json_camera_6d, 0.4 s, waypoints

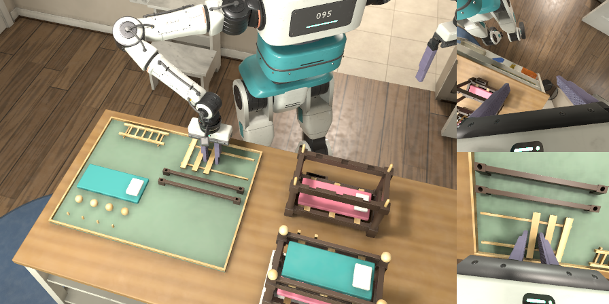R -55 22 1508, 0 61 80, -96 -22 17, 29. L 614 -234 1308, 0 60 80, 95 -25 19, 128. Base. Camera 1235, 0 -60 -80
{"right": {"position": [-0.055, 0.022, 1.508], "rotation": [-0.275, 0.766, -0.581, -0.961, -0.218, 0.168], "gripper": 0.029}, "left": {"position": [0.614, -0.234, 1.308], "rotation": [-0.310, -0.758, 0.574, 0.951, -0.247, 0.187], "gripper": 0.128}, "base": [0.000, 0.000, 0.000]}

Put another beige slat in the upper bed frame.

{"right": {"position": [-0.055, 0.022, 1.508], "rotation": [-0.288, 0.763, -0.579, -0.958, -0.228, 0.175], "gripper": 0.008}, "left": {"position": [0.614, -0.233, 1.308], "rotation": [-0.310, -0.758, 0.574, 0.951, -0.247, 0.187], "gripper": 0.128}, "base": [0.000, 0.000, 0.000]}
